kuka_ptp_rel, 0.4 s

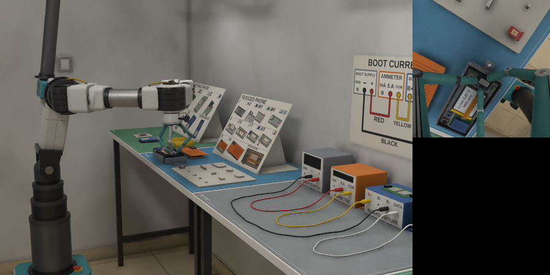R joints 99 40 -91 106 -92 92 66, 506 -113 20, 3 -7 -100, -100 1 -3, 23, tips 0 -14 167, 18 9 168, -17 8 167. Torso joints 244. Base. Camera -232 -2102 518, 40 90 -19, 91 -41 0

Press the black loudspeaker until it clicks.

PTP_REL {A1 0.49, A2 0.08, A3 0.41, A4 -0.04, A5 0.56, A6 0.60, A7 -0.14}
GRIP(22.0)
SET_thumb({thumb_x 0.0, thumb_y -2.6, thumb_z 0.4})
SET_index({index_x -2.6, index_y -1.3, index_z -1.2})
SET_middle({middle_x 1.5, middle_y 0.5, middle_z 0.1})
